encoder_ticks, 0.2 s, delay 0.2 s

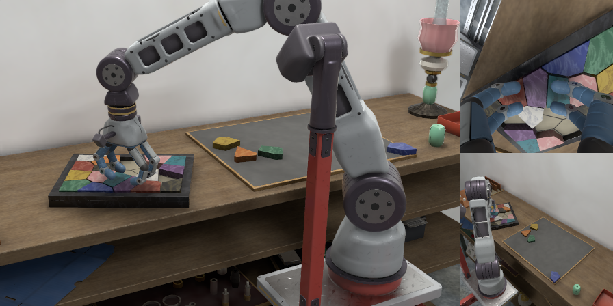R joints -55 20 98 -2 62 21, 626 433 45, 2 -3 -100, 81 58 0, 43, tips 18 -30 131, 18 30 131, -18 29 130, -18 -29 131. Torso joints 176. Camera -587 785 620, 83 -41 -38, -44 -90 1
1417,2278,3166,2023,2755,2287,43,18,-30,131,18,30,131,-18,29,130,-18,-29,131,176

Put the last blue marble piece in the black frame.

1419,2269,3167,2023,2764,2296,46,18,-32,131,18,32,131,-18,31,130,-18,-31,131,176
